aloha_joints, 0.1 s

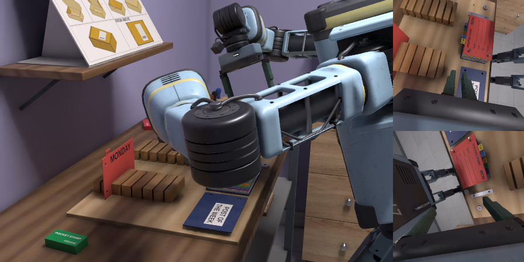R joints 96 38 -65 120 113 -101 5, 324 -117 1071, -36 20 -91, 91 -13 -39, 110. L joints 91 60 -80 122 97 -63 -32, 397 158 977, -1 -54 -84, -100 0 1, 15. Torso joints 468. Base. Camera 73 1080 1357, 31 -90 -31, -95 -32 0
[1.590, 1.046, -1.389, 2.137, 1.696, -1.094, -0.566, 0.13, 1.667, 0.666, -1.129, 2.089, 1.968, -1.764, 0.095, 1.00, 0.468, 0.000, 0.000, 0.000]

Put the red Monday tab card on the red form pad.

[1.510, 1.151, -1.322, 2.032, 1.921, -1.031, -0.864, 0.13, 1.740, 0.565, -1.182, 2.088, 1.904, -1.760, 0.138, 1.00, 0.468, 0.000, 0.000, 0.000]
